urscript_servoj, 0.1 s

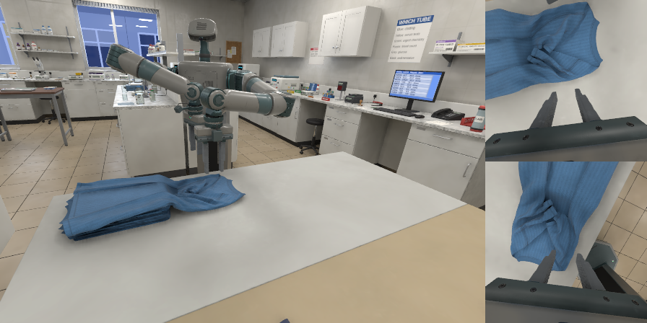R joints 104 1 -109 101 -79 69 -45, 498 103 182, 0 0 -100, -64 -77 0, 52. L joints 80 36 -75 84 -99 98 -99, 690 245 186, 0 0 -100, -57 82 0, 46. Torso joints 748. Base. Camera 1466 484 555, -91 -15 -38, -18 98 4
servoj([1.8177, 0.0183, -1.9085, 1.7594, -1.3829, 1.2058, -0.7857]) # right
rq_move(151) # right
servoj([1.3943, 0.6247, -1.3100, 1.4645, -1.7298, 1.7075, -1.7200]) # left
rq_move(163) # left
set_torso([0.748])
set_base([0.000, 0.000, 0.0000])

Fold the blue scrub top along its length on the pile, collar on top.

servoj([1.8032, 0.0187, -1.9076, 1.7357, -1.3879, 1.2138, -0.8943]) # right
servoj([1.3886, 0.6191, -1.2984, 1.4444, -1.7379, 1.7025, -1.5493]) # left
set_base([0.000, 0.000, 0.0005])
